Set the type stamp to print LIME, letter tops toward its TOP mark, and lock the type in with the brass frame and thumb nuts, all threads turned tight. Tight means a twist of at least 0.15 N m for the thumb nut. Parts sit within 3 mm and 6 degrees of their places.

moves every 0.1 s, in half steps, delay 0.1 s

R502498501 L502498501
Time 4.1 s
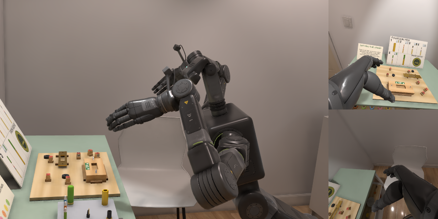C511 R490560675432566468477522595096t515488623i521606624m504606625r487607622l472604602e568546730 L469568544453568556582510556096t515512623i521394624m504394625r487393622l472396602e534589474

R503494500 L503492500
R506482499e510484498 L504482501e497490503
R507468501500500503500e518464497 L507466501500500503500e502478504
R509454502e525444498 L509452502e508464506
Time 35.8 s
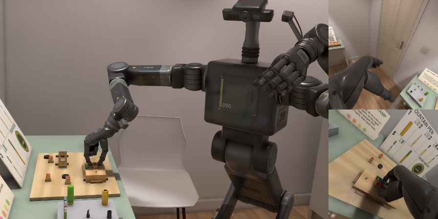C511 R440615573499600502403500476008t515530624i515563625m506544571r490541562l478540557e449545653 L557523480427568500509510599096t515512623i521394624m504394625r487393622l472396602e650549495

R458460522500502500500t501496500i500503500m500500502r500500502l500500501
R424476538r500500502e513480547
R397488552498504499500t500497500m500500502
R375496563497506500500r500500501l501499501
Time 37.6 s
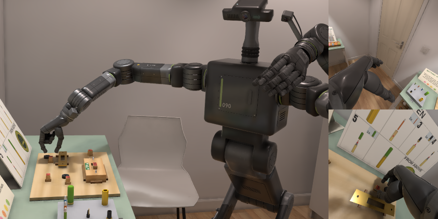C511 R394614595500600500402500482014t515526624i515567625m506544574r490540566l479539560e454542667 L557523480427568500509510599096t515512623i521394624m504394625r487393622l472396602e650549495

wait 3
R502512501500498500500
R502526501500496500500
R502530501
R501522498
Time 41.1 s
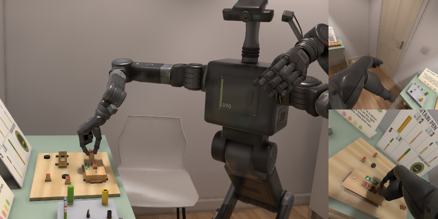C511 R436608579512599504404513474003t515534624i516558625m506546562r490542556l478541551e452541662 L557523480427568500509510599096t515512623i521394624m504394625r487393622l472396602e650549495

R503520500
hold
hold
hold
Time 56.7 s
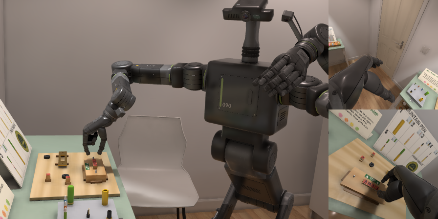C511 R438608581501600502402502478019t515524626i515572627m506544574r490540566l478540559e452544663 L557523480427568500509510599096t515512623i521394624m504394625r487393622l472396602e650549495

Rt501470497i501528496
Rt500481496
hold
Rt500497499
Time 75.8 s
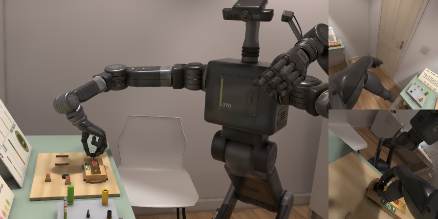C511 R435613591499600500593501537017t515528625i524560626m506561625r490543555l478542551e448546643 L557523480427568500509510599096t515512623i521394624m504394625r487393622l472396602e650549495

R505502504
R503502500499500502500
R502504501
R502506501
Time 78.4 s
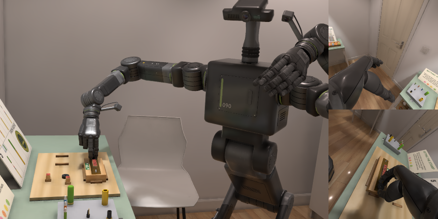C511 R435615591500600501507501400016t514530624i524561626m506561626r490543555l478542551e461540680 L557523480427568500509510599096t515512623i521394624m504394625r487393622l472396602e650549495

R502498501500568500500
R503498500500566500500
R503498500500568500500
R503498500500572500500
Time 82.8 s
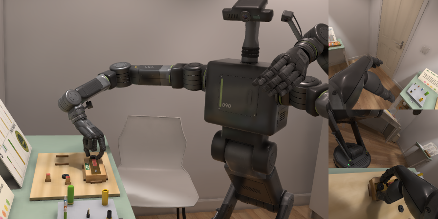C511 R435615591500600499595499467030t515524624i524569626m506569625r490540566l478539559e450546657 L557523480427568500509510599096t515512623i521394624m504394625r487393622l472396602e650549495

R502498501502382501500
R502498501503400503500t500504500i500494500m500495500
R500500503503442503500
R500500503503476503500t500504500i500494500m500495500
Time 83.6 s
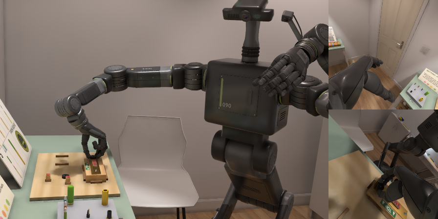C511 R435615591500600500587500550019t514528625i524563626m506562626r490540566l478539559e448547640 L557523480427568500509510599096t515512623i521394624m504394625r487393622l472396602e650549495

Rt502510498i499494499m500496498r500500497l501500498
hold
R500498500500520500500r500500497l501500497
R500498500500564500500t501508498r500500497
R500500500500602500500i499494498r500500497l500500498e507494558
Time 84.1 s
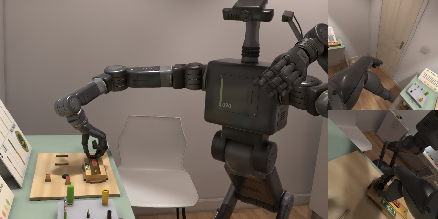C511 R435615591500600500590500543018t515529624i524562626m507562626r490540563l479539556e448547640 L557523480427568500509510599096t515512623i521394624m504394625r487393622l472396602e650549495

R500498503500620500500t501509498m499496498r500500497l500500498
R502498501499622502500t501510497i499493498m499495497r500500497l500501498
R502498501497622500500t502512497l500501498
R502498501497622500500m500494498r500501498l500501498
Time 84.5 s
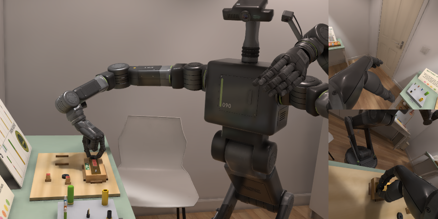C511 R435615591499600501595501467017t514529624i524562626m506562625r490540559l479540554e450546654 L557523480427568500509510599096t515512623i521394624m504394625r487393622l472396602e650549495

R502498501497622500500m500495498l500501498
R502498501500620500500r500501498
R502498501500608500500
R502498501499600502500
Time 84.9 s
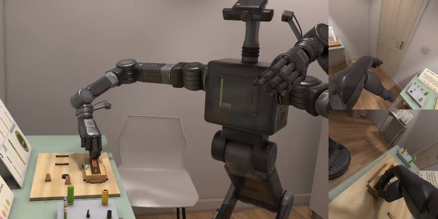C511 R435615591500600501543501410017t514530624i524562626m506562625r490541557l478541552e456543672 L557523480427568500509510599096t515512623i521394624m504394625r487393622l472396602e650549495

R502498501499586502500i498492498m500494498r499502499
R503498500499574502500
R503500500499568502500
R503500500499566502500
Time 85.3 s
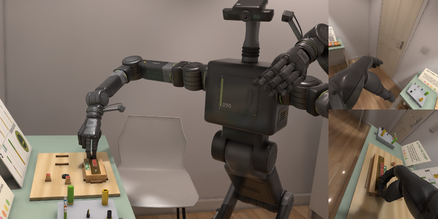C511 R435615591500600501489501401017t514530624i524562626m506562625r490543556l478541551e462539682 L557523480427568500509510599096t515512623i521394624m504394625r487393622l472396602e650549495

R503498500498566499500
R503498500498566499500
R503500500500566500500
R503500500502572501500
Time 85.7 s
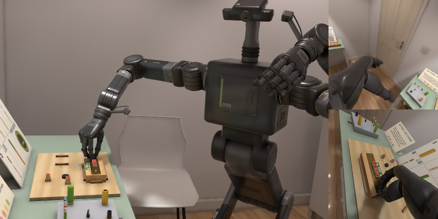C511 R435615591500600500448500415017t514530624i524562626m506562625r490543556l478541551e463538684 L557523480427568500509510599096t515512623i521394624m504394625r487393622l472396602e650549495

R503500500500586500500
R501498498500598500500
R501498498500610500500e456526430
R501500498503618500500
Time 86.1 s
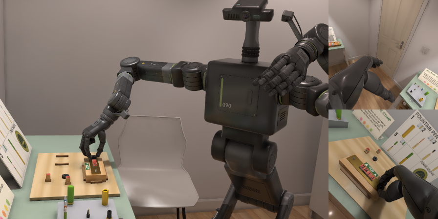C511 R435615591500600499410500457017t514530624i524562626m506562625r490543556l478541551e460541679 L557523481427568500509510599096t515512623i521394624m504394625r487393622l472396602e650549495

R501498498503622500500
R501500498503624500500e457526386
R501498498503624500500
R501498498503616500500t502509497i499495498m500496498
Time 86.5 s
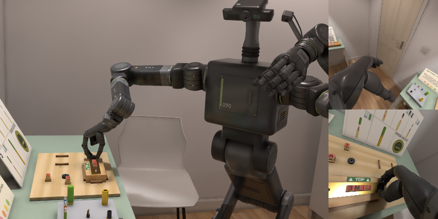C511 R435615591500600499406501535017t514529624i524561626m506562625r490543556l478541551e452546661 L557523480427568500509510599096t515512623i521394624m504394625r487393622l472396602e650549495

R501498498503580500500t501503499i500498499m500499499
R503498500503538500500t501500500i500501500m500501500
R503498500t501499500i500501500m500501500
R503498500501490498500t501498500i500502500m500501500
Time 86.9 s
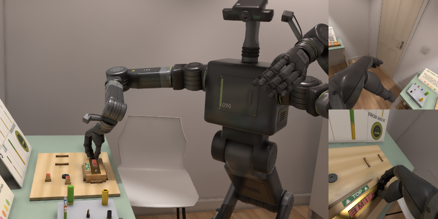C511 R435615591499600500432500573020t513528624i524563626m506563625r490543556l478541551e449549648 L557523480427568500509510599096t515512623i521394624m504394625r487393622l472396602e650549495

R503498500501452498500t501498500i500502500m500502500
R502498501501412498500t501495500i500507500m500505500r500499501l500499501
R502498501500386500500t501497500m500506500r500499502l500499504
R503498503500380500500t501499500i500504500m500503500r500498506l500499503
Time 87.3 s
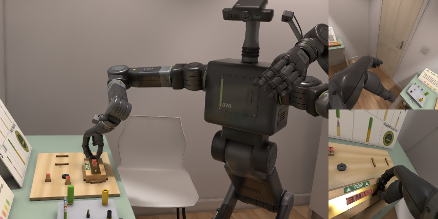C511 R435615590500600500410500543028t514524624i524568626m506568625r490542556l478541552e450548653 L557523480427568500509510599096t515512623i521394624m504394625r487393622l472396602e650549495

R503498503500378500500r500499504l501499506
R502498501498380499500i500499500l501499504
R500498503498386499500r500498503l501499504
R502498501497394500500
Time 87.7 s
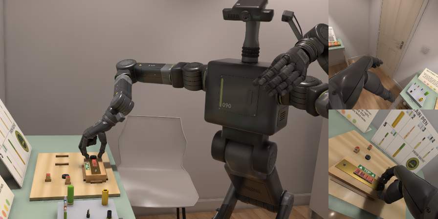C511 R435615591501600501406501465030t515524624i524570626m506569625r490541561l478539558e456543672 L557523480427568500509510599096t515512623i521394624m504394625r487393622l472396602e650549495

R500498500497406500500r500499503
R500498500497420500500
R498496499498428499500r500501501
R500498500498434499500r500501501
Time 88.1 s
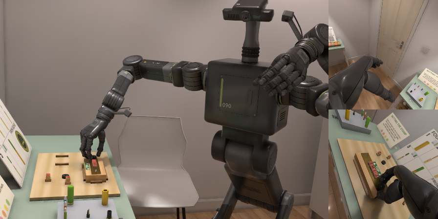C511 R436615591500600501443501418030t515524624i524569626m506569625r490539565l479539560e462539683 L557523481427568500509510599096t515512623i521394624m504394625r487393622l472396602e650549495

R497496500498434499500r500501501
R497498500499434502500
R498498499499434502500
R501500498500432500500
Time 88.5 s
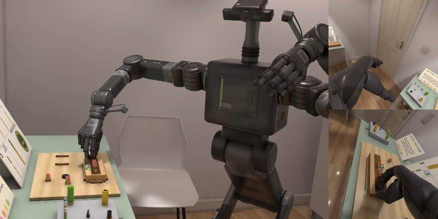C511 R435615591500600500483500402030t515524624i524569626m506569625r490540566l479539560e463538683 L557523481427568500509510599096t515512623i521394624m504394625r487393622l472396602e650549495

R501498498500422500500
R501496498500414500500
R503496497498404499500e465518445
R503498497500392500500
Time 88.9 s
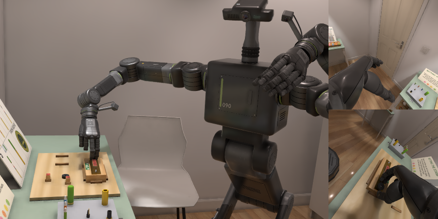C511 R435615591500600500534501406030t515524624i524569626m506569625r490540566l479539560e459541678 L557523481427568500509510599096t515512623i521394624m504394625r487393622l472396602e650549495

R500498497500382500500
R501500498500378500500e459518399
R503500500500380500500
R502498501502380501500
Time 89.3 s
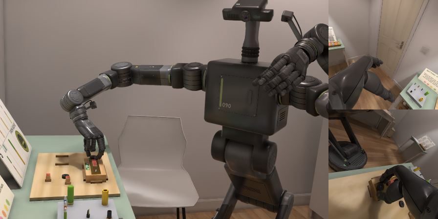C511 R435615591500600499590499456030t515524624i524569626m506569625r490540566l479539560e452545662 L557523480427568500509510599096t515512623i521394624m504394625r487393622l472396602e650549495

R502498501503380503500
R500498500503378503500i500498500m500499500e486504413
R500498500502404501500t500504501i500493500m500495500
R500500500502446501500t500504500m500495500
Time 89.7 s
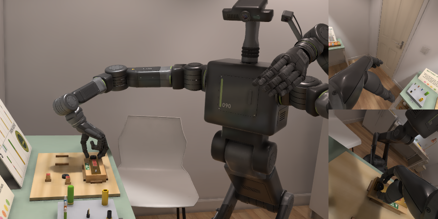C511 R435615591500600499594500533029t515525624i524568626m506569625r490540566l479539560e448547645 L557523480427568500509510599096t515512623i521394624m504394625r487393622l472396602e650549495

R500502503502480501500t500505500i500493500m500495500
Rt500506500i500498499m500495500
Rt500502500m500495500
R502498501502500501500t500499500m500497500
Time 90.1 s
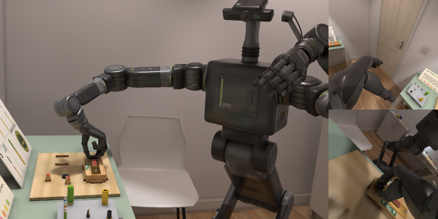C511 R435615591500600499588500547019t515529625i524563626m506562626r490540566l479539560e448547641 L557523480427568500509510599096t515512623i521394624m504394625r487393622l472396602e650549495

Rt501506498i499494499m500498498
Rt501511497i499492499m500496498r500500497l500500498
Rt501512497l501500497
Rr500500497
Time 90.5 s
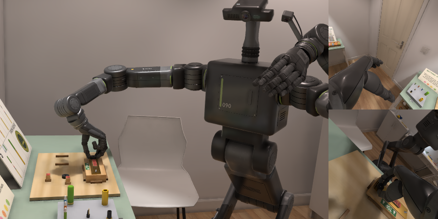C511 R435615591500600500588500547017t515529624i524562626m507562625r490540564l479539558e448547640 L557523480427568500509510599096t515512623i521394624m504394625r487393622l472396602e650549495

R500500503r500500497l501501497
Rm499496498r500500497
Ri498493498r500500497l500500498
Rt502512497m500495498r500501497l500500498
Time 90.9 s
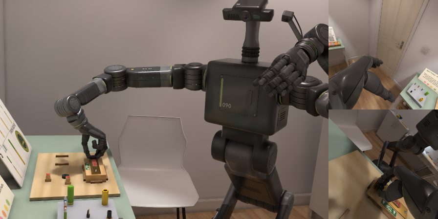C511 R435615591500600500588500547017t514529624i525562626m506562625r490540560l479540555e448547641 L557523480427568500509510599096t515512623i521394624m504394625r487393622l472396602e650549495

Rl500500498
Rt502513496i499492497r500501498l500501498
R499500502500510500500t502514496m500495498l500501498
R499500502500550500500r500501498
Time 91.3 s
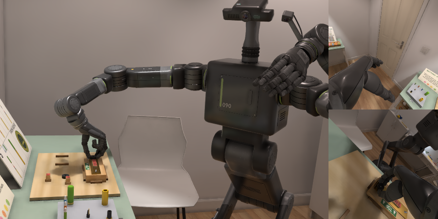C511 R435615591500600500588500547017t514530624i524561626m506561625r490541558l479540552e448547641 L557523480427568500509510599096t515512623i521394624m504394625r487393622l472396602e650549495

R500500503500590500500l500501499
R500498503500616500500e512492577
R500498503500622500500m499494498r499502499
R500498503499622502500
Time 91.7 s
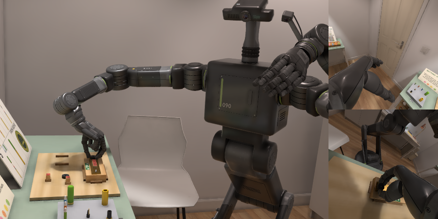C511 R435615591500600501600500491016t513530624i525561626m506562625r490542556l478541551e449547649 L557523480427568500509510599096t515512623i521394624m504394625r487393622l472396602e650549495

R502498501497624500500
R502498501497624500500
R500500503498620499500
R502498501498612499500t505513497m500493497
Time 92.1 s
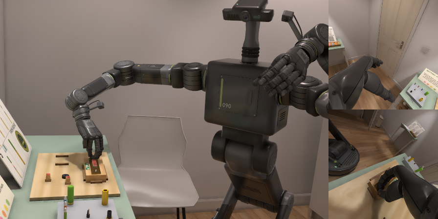C511 R435615591500600501562501422016t513530624i525561626m506562625r490543556l478541551e454544667 L557523480427568500509510599096t515512623i521394624m504394625r487393622l472396602e650549495

R502498501499602502500
R502500501499590502500
R502498501499578502500
R502498501498570499500
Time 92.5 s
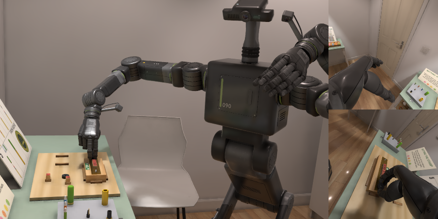C511 R435615591500600501502501400016t515530624i525562626m506562625r490543556l478541551e461540680 L557523480427568500509510599096t515512623i521394624m504394625r487393622l472396602e650549495

R503500500500566500500
R503500500500566500500
R503500500500566500500
R503498500500568500500
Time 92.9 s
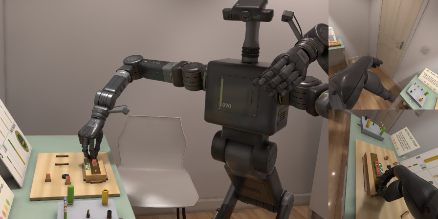C511 R435615591500600501459501409016t515530624i525562626m506562625r490543556l478541551e463539683 L557523480427568500509510599096t515512623i521394624m504394625r487393622l472396602e650549495

R503500500500572500500
R503500500499582502500
R501500498499594502500
R501498498502608501500
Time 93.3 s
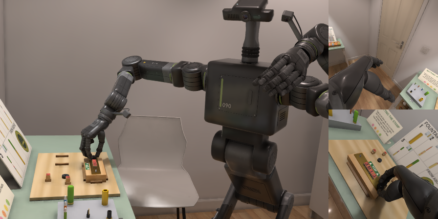C511 R435615591500600500420500440016t515530624i525562626m506562625r490543556l478541551e462540682 L557523481427568500509510599096t515512623i521394624m504394625r487393622l472396602e650549495

R501498498502614501500e452528411
R501498498502620501500t501513496i498491498m500495498
R500498497502620501500
R501500498501622498500e466526391
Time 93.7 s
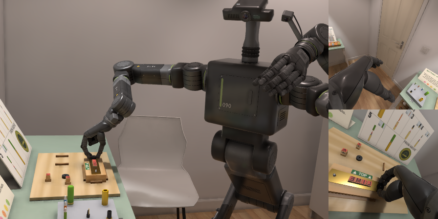C511 R435615591500600499401500511017t515530624i525561626m506561625r490543556l478541551e454544667 L557523480427568500509510599096t515512623i521394624m504394625r487393622l472396602e650549495

R501500498501620498500t502512497i498494498
R501498498503588500500t502505499i499498499m500498499
R503498500503546500500t501500500i500501500m500501500
R502498501501512498500t501499500i501501500
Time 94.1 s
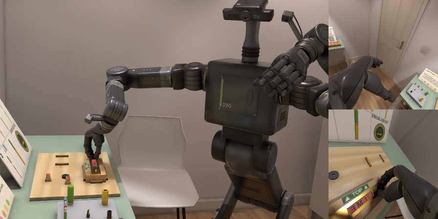C511 R435615591500600500430500571018t513529624i524562626m506562625r490543556l478541551e449549650 L557523480427568500509510599096t515512623i521394624m504394625r487393622l472396602e650549495

R502498501501496498500t501498500i500502500m500501500
R502498501500462500500t501498500i500502500m500502500
R501498498500422500500t501496500i500505500m500504500
R502498501500394500500i500507500m500506500r500499502l501498503
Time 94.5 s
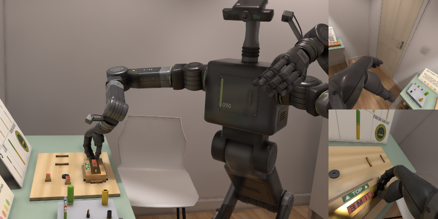C511 R435615591500600500422500562023t514526625i524564626m506564625r490543556l478541551e449549650 L557523480427568500509510599096t515512623i521394624m504394625r487393622l472396602e650549495

R502498501500384500500t501498500i499505500m500504500r500498506l501498506
R503498503500384500500t501500500r500499504l500499504
R502498501500382500500r500499506l500500502
R502496501498384499500r500499505l500500502
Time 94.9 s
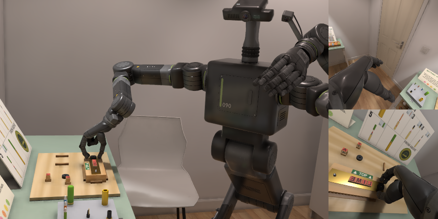C511 R435615591500600501400500491030t515524625i524570626m506569625r490542561l478540556e454545666 L557523480427568500509510599096t515512623i521394624m504394625r487393622l472396602e650549495

R502496501497388500500
R502496501497398500500
R500498500497414500500i500499499r500500501l501500502
R498498499498424499500
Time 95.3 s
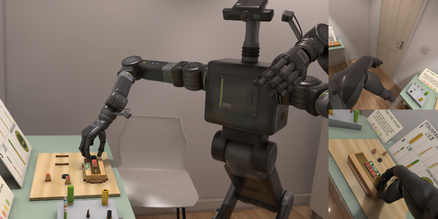C511 R436615591500600501430501428030t515524625i523570626m506569625r490540565l478539558e461540681 L557523481427568500509510599096t515512623i521394624m504394625r487393622l472396602e650549495

R498498499498430499500
R498496499497432500500
R498498499499434502500
R498498499499434502500
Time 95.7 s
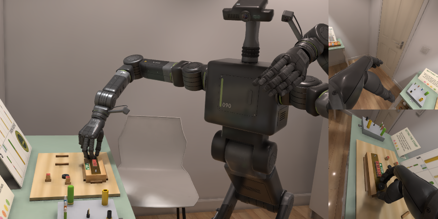C511 R435615591500600500470500404030t515524625i523569625m506569625r490540566l479539559e463538683 L557523480427568500509510599096t515512623i521394624m504394625r487393622l472396602e650549495

R500498500500430500500
R501498498498424499500
R501496498498416499500
R503498497500406500500
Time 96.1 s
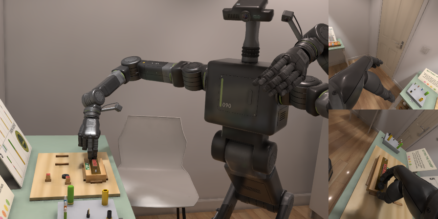C511 R435615591500600500517500402030t515524625i523569625m506569625r490540566l479539559e461540680 L557523481427568500509510599096t515512623i521394624m504394625r487393622l472396602e650549495

R501498498500394500500e459520427
R501498498500386500500
R500496497500382500500
R501500498502384501500
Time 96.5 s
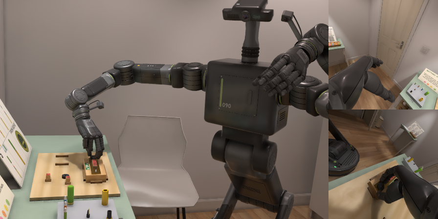C511 R435615591500600499577500436030t515524625i523569625m506569625r490540566l479539559e454544668 L557523480427568500509510599096t515512623i521394624m504394625r487393622l472396602e650549495

R503500500502382501500e472512402
R502498501502382501500
R502498501502386501500
R502500501502412501500
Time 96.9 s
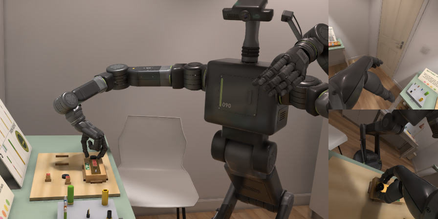C511 R435615591500600499600500499030t515524625i523569625m506569625r490540566l479539559e449546650 L557523480427568500509510599096t515512623i521394624m504394625r487393622l472396602e650549495

R500502500502440501500t500503500i500499500m500497500
R499502502503468503500t500506500i500497500m500495500
Ri500497500m500495500
R502498501502496501500t500505500i500496500m500495500
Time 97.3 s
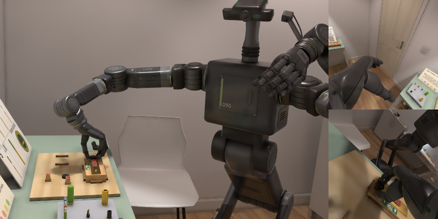C511 R435615591500600500590500544023t515528625i523567625m506565625r490540566l479539559e448548641 L557523480427568500509510599096t515512623i521394624m504394625r487393622l472396602e650549495

Rt500500499m500495500
R502498501i500496501m501500500
Ri500496500m500501499
Ri500499500m500498499
R502498501500522500500t500505500i500499499m500495499e500494510
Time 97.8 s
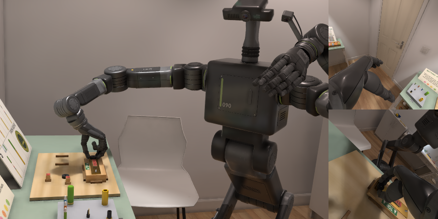C511 R435615591500600500590500544020t515528624i524563626m507564626r490540566l479539559e448548641 L557523480427568500509510599096t515512623i521394624m504394625r487393622l472396602e650549495

R502498501500566500500t501507499i499498499m500494499r500500497l500500497
R500498503500602500500t501508499i499497499
R500498503499618502500t501509498i499496499m499495498r500500497
R500498503499620502500t501510497m499494497r500500497l501501498
